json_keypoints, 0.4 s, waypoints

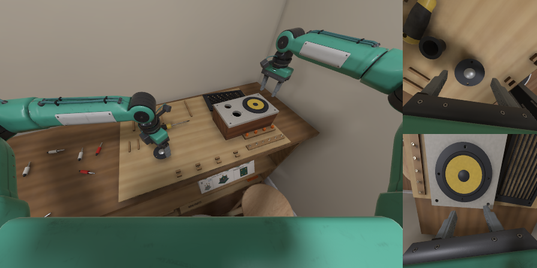R 708 -327 166, 0 0 -100, 81 58 0, 56. L 442 170 73, 0 0 -100, -65 -76 0, 92. Base. Head 0 50. Camera 132 0 538, 63 0 -77, 0 -100 0
{"right": {"points": [708.4, -326.8, 286.3, 677.1, -349.1, 166.4, 738.8, -304.7, 166.1]}, "left": {"points": [442.1, 170.2, 193.5, 405.5, 127.8, 73.5, 477.9, 213.0, 73.4]}, "base": [0.0, 0.0, 0.000], "head": [-0.002, 0.881]}

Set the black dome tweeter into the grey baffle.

{"right": {"points": [708.5, -326.8, 286.2, 677.1, -349.1, 166.3, 738.8, -304.6, 166.0]}, "left": {"points": [441.1, 170.7, 169.6, 405.9, 128.0, 49.4, 477.5, 213.9, 49.9]}, "base": [0.1, 0.1, 0.000]}
